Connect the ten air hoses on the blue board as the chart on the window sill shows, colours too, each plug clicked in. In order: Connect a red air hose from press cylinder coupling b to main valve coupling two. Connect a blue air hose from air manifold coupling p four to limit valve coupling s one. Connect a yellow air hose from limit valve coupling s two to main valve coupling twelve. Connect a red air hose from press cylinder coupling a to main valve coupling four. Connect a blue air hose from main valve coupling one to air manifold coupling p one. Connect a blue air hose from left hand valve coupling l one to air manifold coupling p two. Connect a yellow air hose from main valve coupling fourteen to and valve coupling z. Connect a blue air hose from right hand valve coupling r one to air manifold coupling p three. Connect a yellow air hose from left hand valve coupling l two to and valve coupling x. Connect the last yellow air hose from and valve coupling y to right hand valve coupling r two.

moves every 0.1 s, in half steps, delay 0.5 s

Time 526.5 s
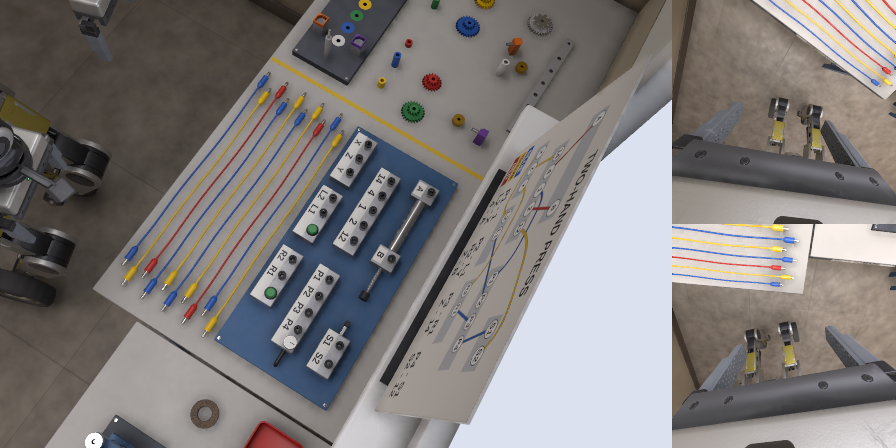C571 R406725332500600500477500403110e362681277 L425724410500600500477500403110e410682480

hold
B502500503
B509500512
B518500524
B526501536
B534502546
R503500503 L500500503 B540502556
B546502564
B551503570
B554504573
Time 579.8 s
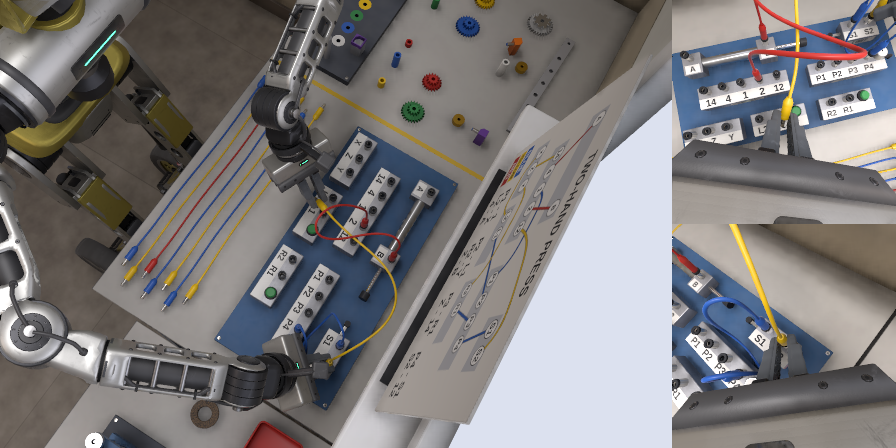C571 R516776280561577521532500405011e413718282 L509762350533587463416510447011e512697437

L474510516519532507500
L476512516519530507500
L476514516517530505500
L476516516517530505500
L478520515517532505500
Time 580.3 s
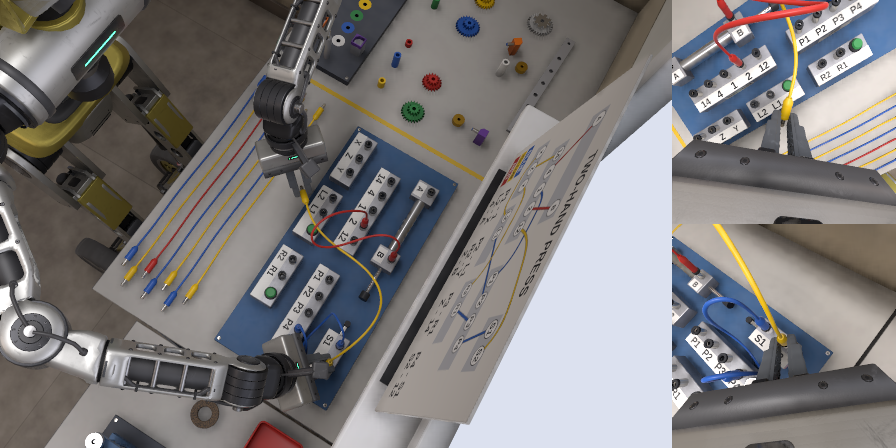C571 R516776280561577521532500405011e413718282 L502763355519594471404512476011e511694438

L481524512518532504500
L483526509518530504500
L486530509517530505500
L487542507514526505500e496514472
L489552506511520503500e496520472
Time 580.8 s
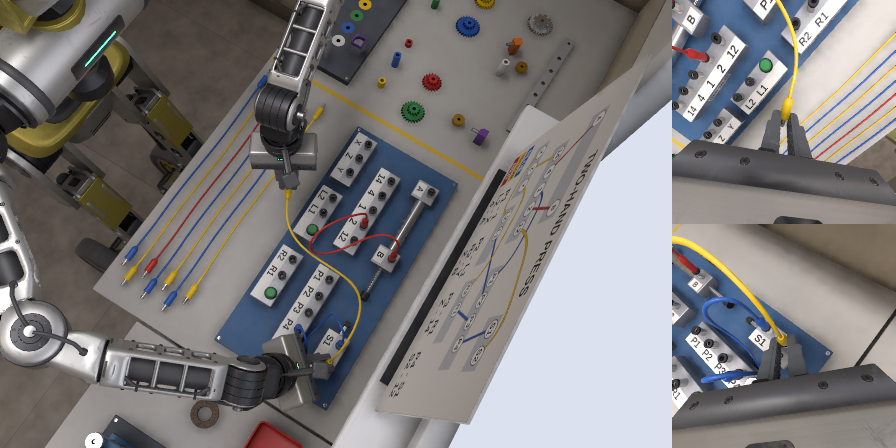C571 R516776280561577521532500405011e413718282 L496767359507598484401508506011e511695436

L492550506507510501500
L496542504
L499524501
L499508501499500499500
L500500500
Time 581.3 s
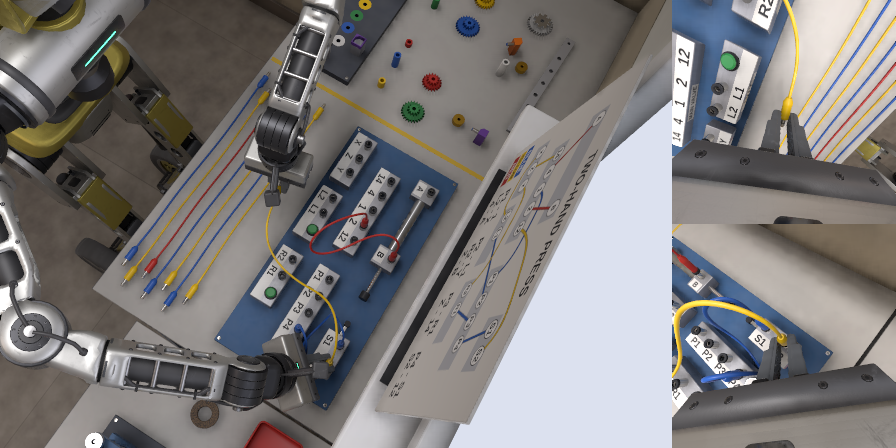C571 R516776280561577520532500405011e413718282 L492775361501600497405502532011e511698429

hold
hold
hold
hold
L497512500
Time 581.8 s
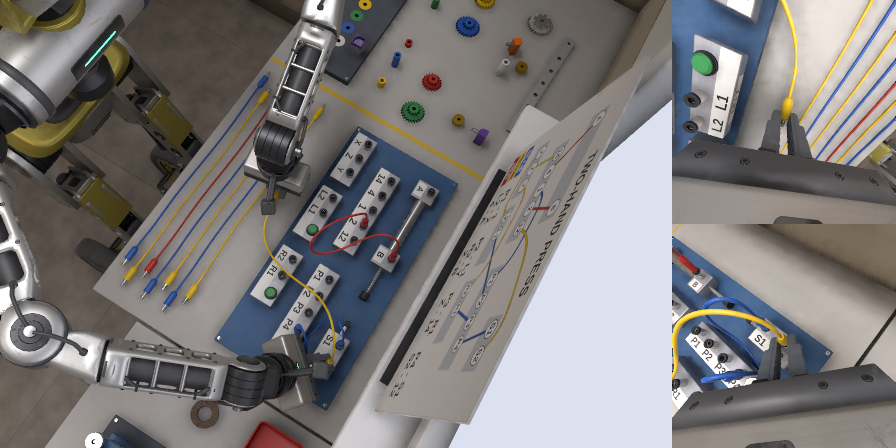C571 R516776280561577521532500405011e413718282 L491784362500600500407500536011e511703427

L496524502
L497524503
L499518501
L500510500
L500504500
hold
L500502500500500500510
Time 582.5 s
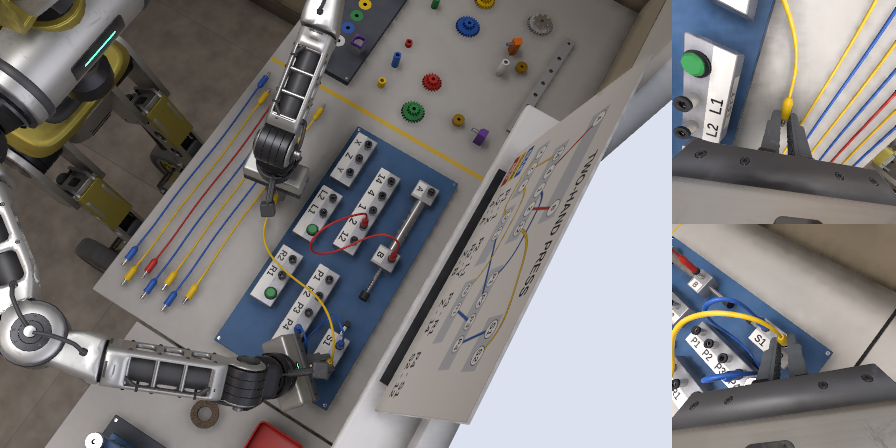C571 R516776280561577521532500405011e413718282 L491787362500600500407500536011e511705426

L500502500500500500504
hold
L497500492504500498500
L492500485508500497500
L492498485518500492500
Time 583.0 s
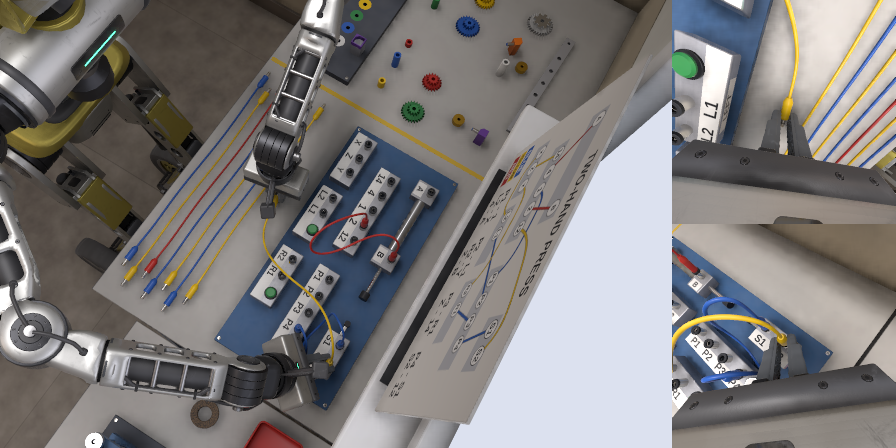C571 R516776280561577520532500405011e413718282 L491789362500600500407500536011e511706426

L497498492531500488500
L497496497535500486500
L499494501535500486500e464498430
L500494503536500485500
L501496501536500485500
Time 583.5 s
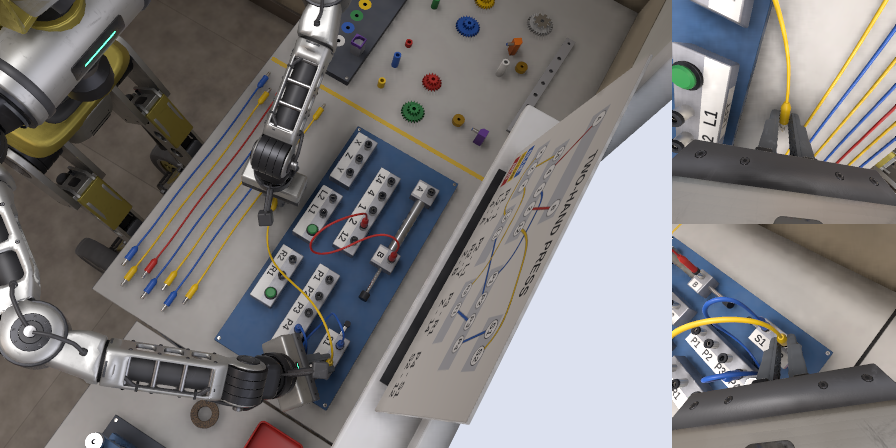C571 R516776280561577520532500405011e413718282 L490790360502600505407500536015e510707422

L500496500535500486500
L499496501535500486500
L499496501536500485500
L500498500536500485500
L499498499532502486500
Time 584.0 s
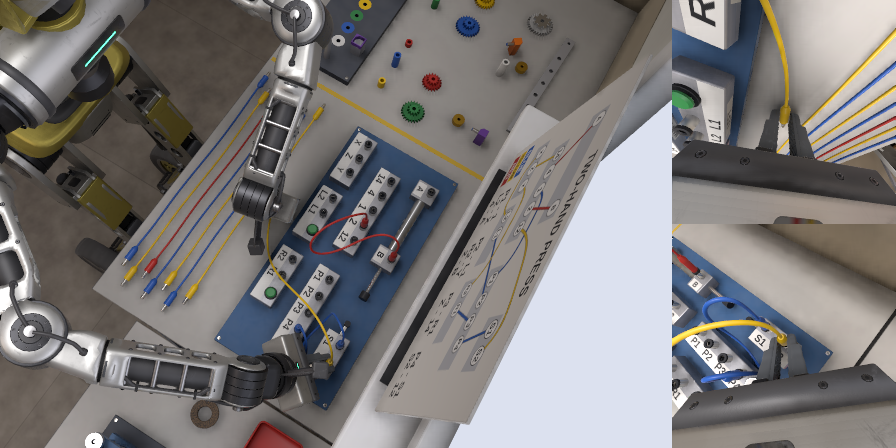C571 R516776280561577520532500405011e413718282 L490789360513593534407500536015e501707404

L499498499527502489500
L499498499514500494500
hold
hold
hold
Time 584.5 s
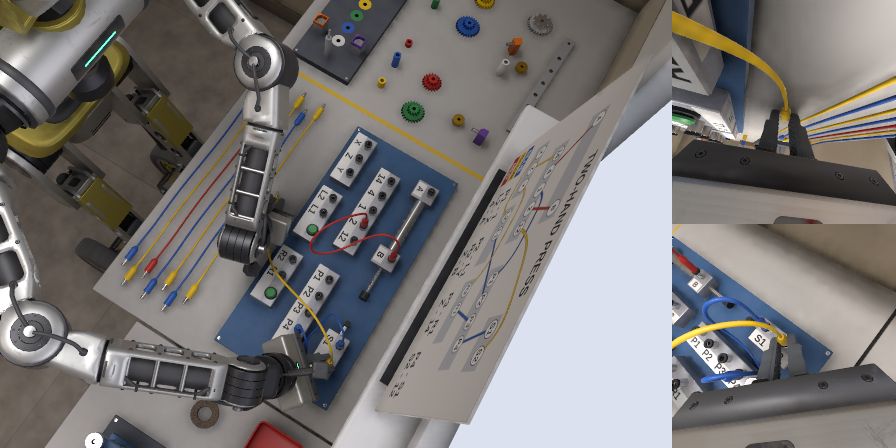C571 R516776280561577520532500405011e413718282 L490788360525572565407500536015e487714389

hold
hold
hold
hold
hold
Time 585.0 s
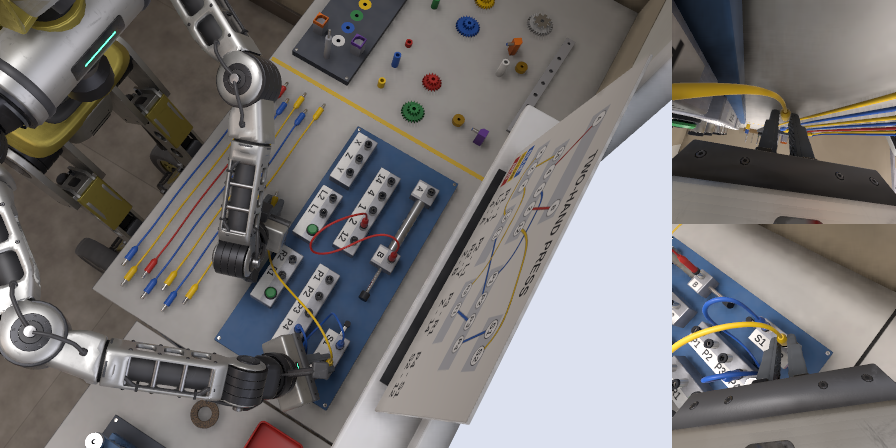C571 R516776280561577521532500405011e413718282 L490788359528564571407500536015e480719384

L499502501
L499504501
L499504501501500499500
hold
hold
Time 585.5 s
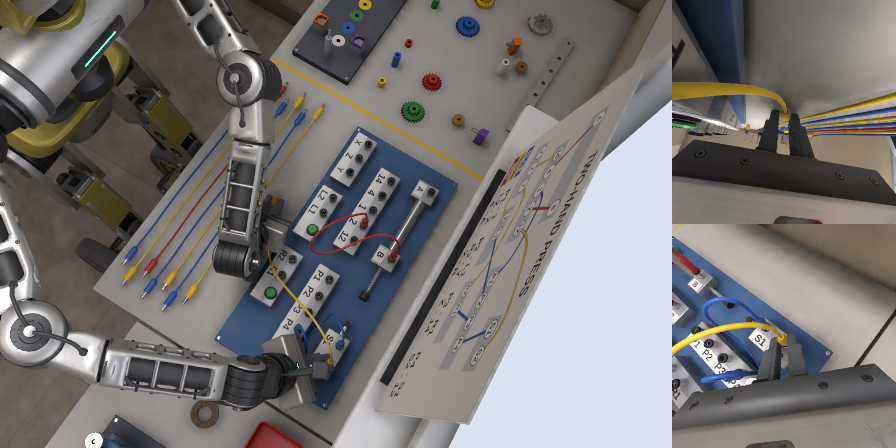C571 R516776280561577521532500405011e413718282 L490788359528565571407500536015e480719384

hold
L499500501499500501485
hold
L499500501500500500500
hold
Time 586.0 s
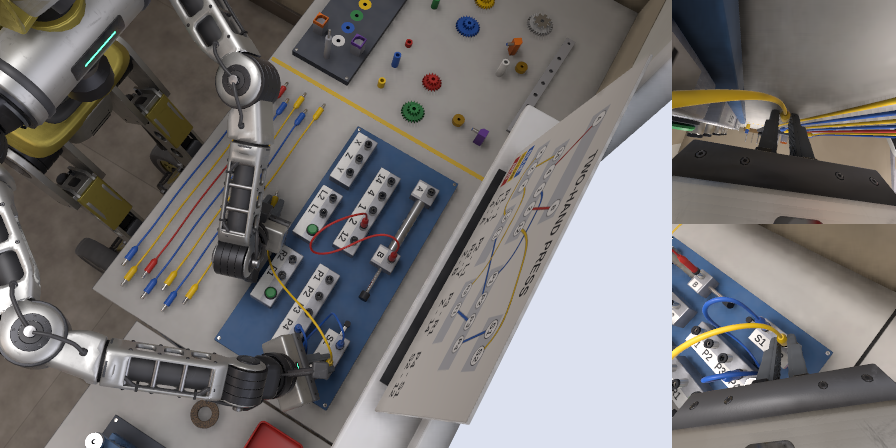C571 R516776280561577521532500405011e413718282 L490789359528564572407500536015e480720384

L499490499497498497500
L501474496491496497500
L504462493484490496500
L505462491476484494500
L507464493471482492500
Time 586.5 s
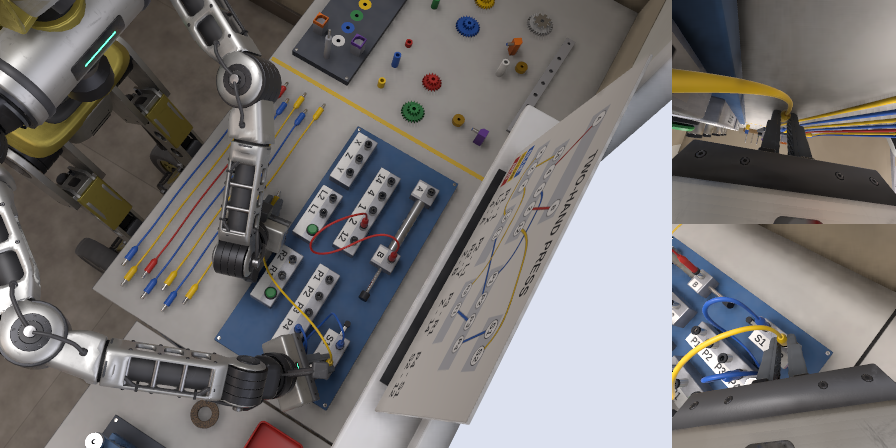C571 R516776280561577521532500405011e413718282 L490789360528564572407500536011e480719384

L511466491470480491500
L514466491470480491500
L515468490470480491500
L518472490470480491500
L522474488470482491500e524460533
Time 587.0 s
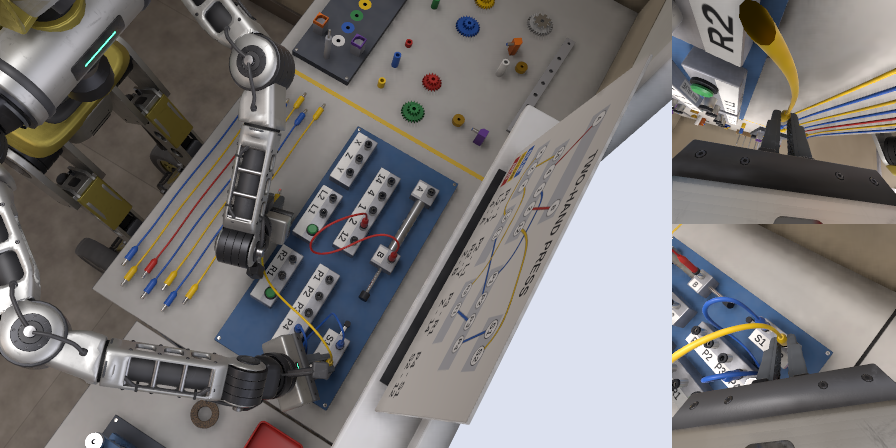C571 R516776280561577521532500405011e413718282 L491781358525573564404509527011e485712387

L522474488470482491500e524466536
L525476488470480491500e524476536
L525480488470480491500e522478538
L527482487470482491500
L527484487470482491500
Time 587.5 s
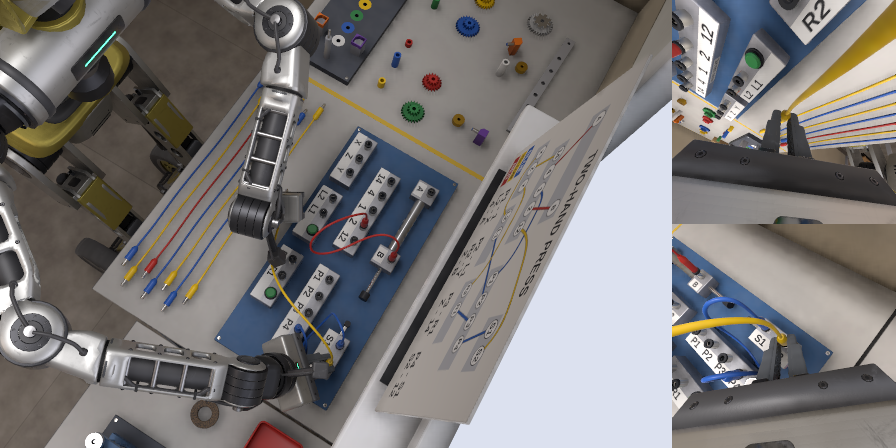C571 R516776280561577521532500405011e413718282 L494774355521585547402520507011e495702396

L527486487470482491500
L529488486469482490500
L531490485469480490500
L529492484470480491500
L528494485470482491500
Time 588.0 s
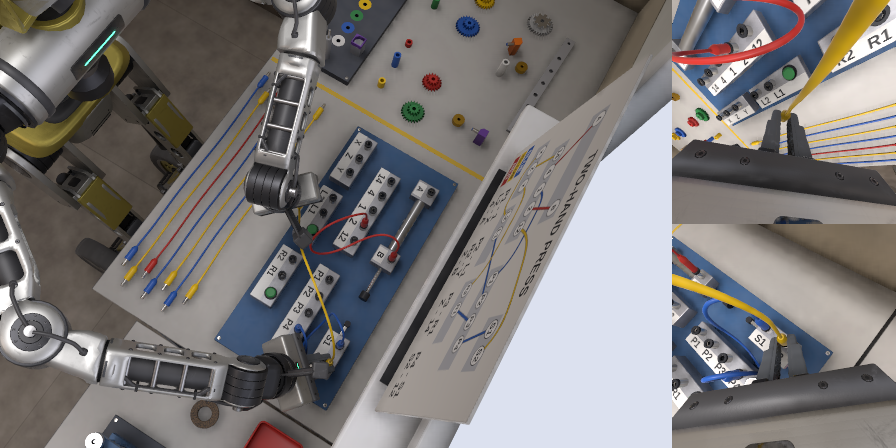C571 R516776280561577521532500405011e413717282 L502767351523595523406527480011e501694406

L528496485470482491500
L531498485470482491500
L529500484470482491500e508498524
L528502485469482490500
L528504485469480490500
